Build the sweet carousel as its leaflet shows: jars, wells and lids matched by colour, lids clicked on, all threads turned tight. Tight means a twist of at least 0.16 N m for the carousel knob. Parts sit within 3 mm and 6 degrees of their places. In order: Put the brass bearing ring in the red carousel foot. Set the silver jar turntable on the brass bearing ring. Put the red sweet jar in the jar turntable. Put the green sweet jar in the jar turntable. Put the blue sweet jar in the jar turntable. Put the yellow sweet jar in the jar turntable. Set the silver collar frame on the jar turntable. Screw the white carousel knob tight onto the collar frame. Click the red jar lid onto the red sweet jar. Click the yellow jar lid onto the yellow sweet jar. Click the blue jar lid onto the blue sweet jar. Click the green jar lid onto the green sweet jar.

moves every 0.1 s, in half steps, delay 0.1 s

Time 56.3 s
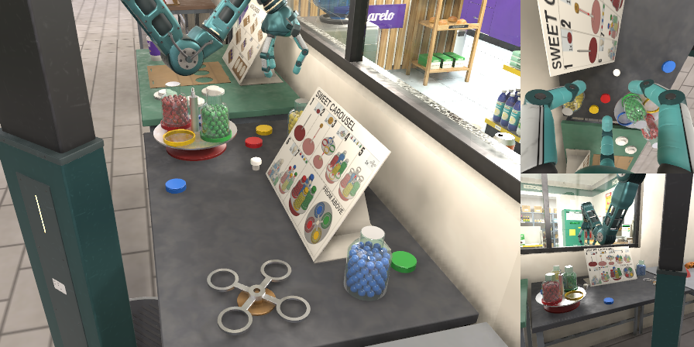C529 R517588563499600500401499512073t500455652i539522652m461522653e454574543

R590494437502504499500
R592500439502504499500
R582504446
R567506456499502498500
R543504470
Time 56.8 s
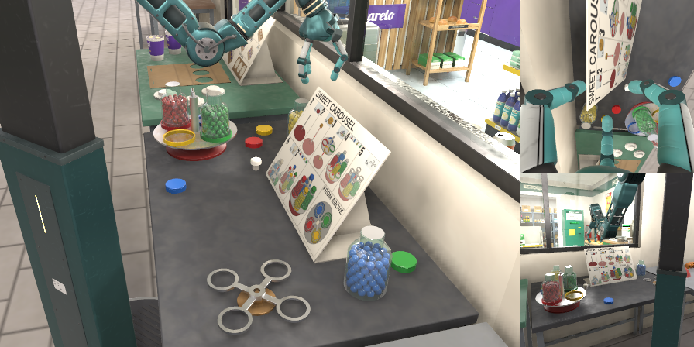C529 R540587548499600500401499515073t500455652i539522652m461522653e468566537

hold
R502500499
hold
hold
hold
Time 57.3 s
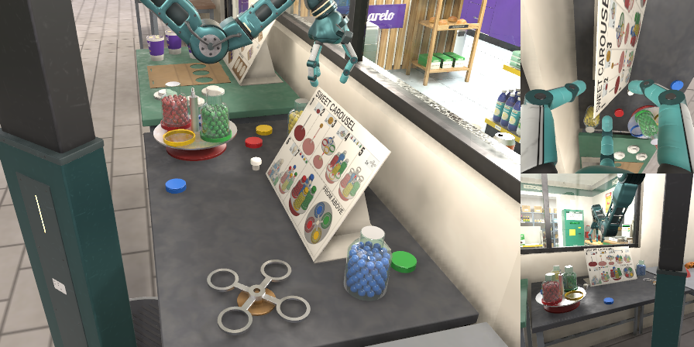C529 R543588546499600500401499515073t500455652i539522652m461522653e471564535

B500500499
B500500493
B500500483
B500500471
R501500497 B500500459
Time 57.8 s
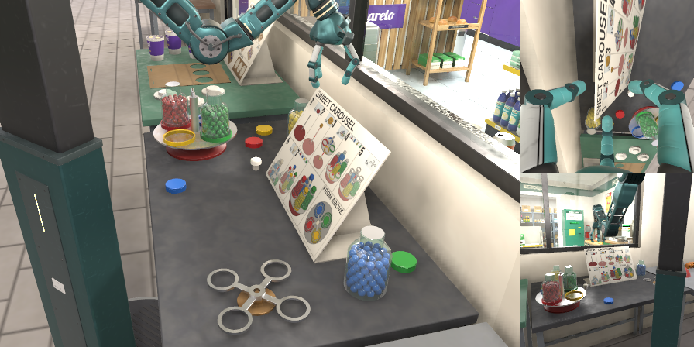C529 R545588542500600500402500518073t500455652i539522652m461522653e472564534

B500500448
R502500496500502500500 B500500439
R501500497 B500500432
B500500426
B500500421
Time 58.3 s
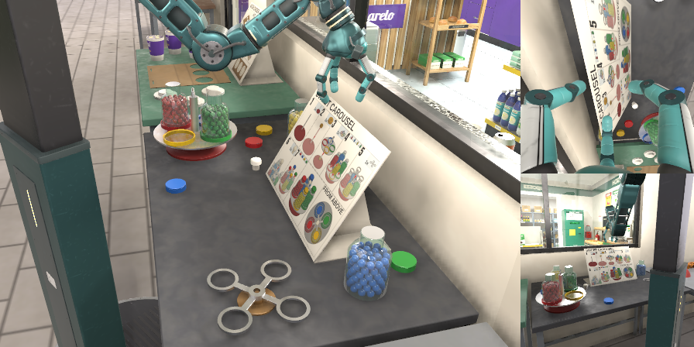C529 R549588512500600500408500539073t500455652i539522652m461522653e476564521

B500500418
B500500418
B500500418
R500500500 B500500421
B500500424
